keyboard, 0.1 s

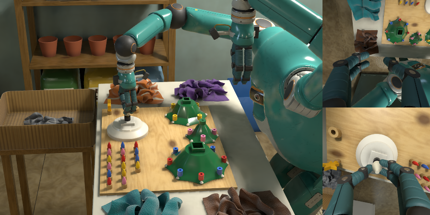R -114 851 1601, 0 100 0, 44 0 -90, 13, tips 0 -16 145, 12 15 147, -12 14 147. L 204 544 1215, 0 100 0, -9 0 100, 31, tips 0 25 145, 12 -24 147, -12 -23 146. Base. Camera 1714, 0 47 88, 100 -1 0

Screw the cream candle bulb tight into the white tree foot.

R> d1 f1 e12 x13
